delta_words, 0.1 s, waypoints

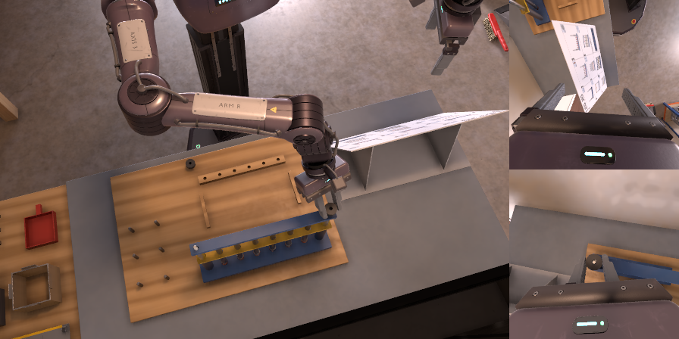R 141 933 293, 25 86 -44, -87 0 -50, 29. L 357 741 590, 0 100 0, 6 0 100, 110. Base. Camera 1216, -3 92 39, 100 3 0

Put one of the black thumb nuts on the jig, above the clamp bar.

R down 6 open 11 L right 0 B500500500
